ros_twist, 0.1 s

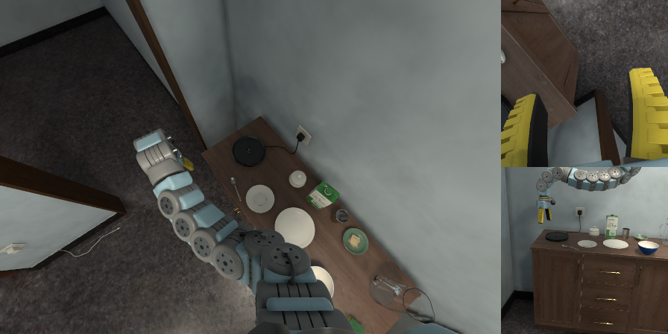R 680 34 244, -4 2 -100, 34 94 1, 75. Base. Camera 265 -34 1040, 29 -22 -93, -60 -80 0

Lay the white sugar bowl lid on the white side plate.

twist: {linear: {x: -0.069, y: -0.194, z: -0.151}, angular: {x: -0.39, y: -0.05, z: 0.73}}
gripper: {position: 0.073}
cmd_vel: {linear: {x: 0.000, y: 0.000}, angular: {z: 0.00}}
